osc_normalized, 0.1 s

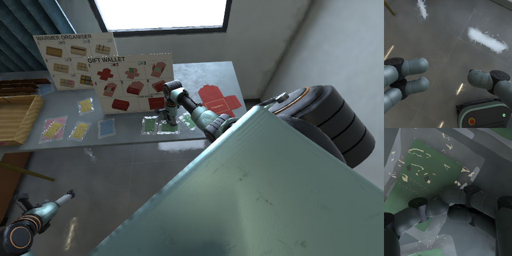R 539 -278 784, 3 21 -98, 98 -21 -2, 0, tips 0 -8 129, 12 1 130, -12 7 130. L 468 253 934, 56 -12 -82, -21 -98 0, 40, tips 0 29 130, 12 -28 131, -12 -28 131. Base. Camera 102 -45 1548, 37 -34 -87, -68 -74 0

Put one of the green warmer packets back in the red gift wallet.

[-0.001, 0.010, 0.032, 0.008, 0.036, 0.053, 1.00, 0.000, 0.000, 0.000, 0.000, 0.000, 0.000, 0.000, 0.000, 0.000, 0.000, 0.000, 0.000, 0.000, 0.000, 0.000, 0.36, 0.000, 0.000, 0.000, 0.000, 0.000, 0.000, 0.000, 0.000, 0.000, 0.000, 0.000, 0.000]
